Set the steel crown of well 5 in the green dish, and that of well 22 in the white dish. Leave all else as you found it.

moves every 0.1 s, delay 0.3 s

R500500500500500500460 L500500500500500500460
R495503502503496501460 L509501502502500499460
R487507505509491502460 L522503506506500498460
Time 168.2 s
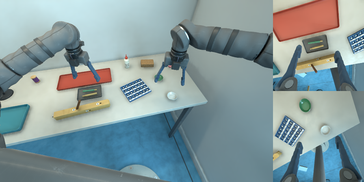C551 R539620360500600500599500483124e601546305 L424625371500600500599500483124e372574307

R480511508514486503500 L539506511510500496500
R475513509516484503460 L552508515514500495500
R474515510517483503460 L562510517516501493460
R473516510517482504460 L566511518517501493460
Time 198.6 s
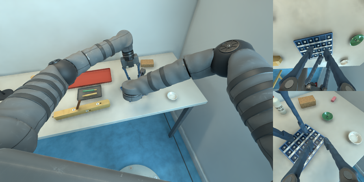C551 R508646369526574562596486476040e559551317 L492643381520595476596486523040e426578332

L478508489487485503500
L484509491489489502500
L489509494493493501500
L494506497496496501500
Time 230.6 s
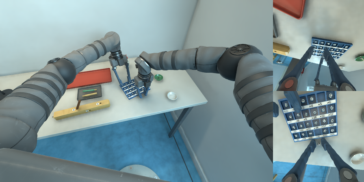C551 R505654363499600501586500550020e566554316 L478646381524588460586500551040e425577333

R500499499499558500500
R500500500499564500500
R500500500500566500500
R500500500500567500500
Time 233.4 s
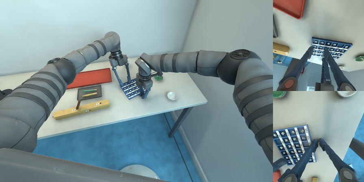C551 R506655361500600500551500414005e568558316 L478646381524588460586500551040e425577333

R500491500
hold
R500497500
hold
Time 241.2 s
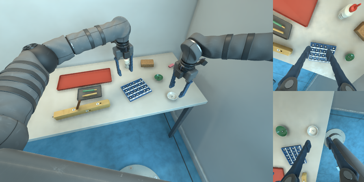C551 R549628351500600500551500414060e608536298 L478627387500600500586500551060e414564333

done
